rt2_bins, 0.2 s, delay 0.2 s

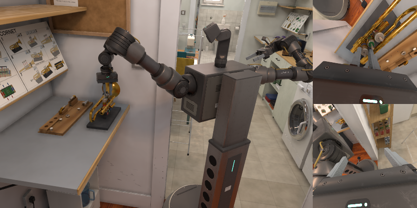R 196 -428 302, 32 81 -49, 87 -46 -18, 110. L 342 543 151, 0 0 -100, 16 99 0, 21. Base. Camera -888 944 699, 78 -46 -43, -49 -87 5

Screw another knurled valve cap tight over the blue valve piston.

0 128 128 128 128 128 128 0 128 128 128 128 128 57 255 128 128 128
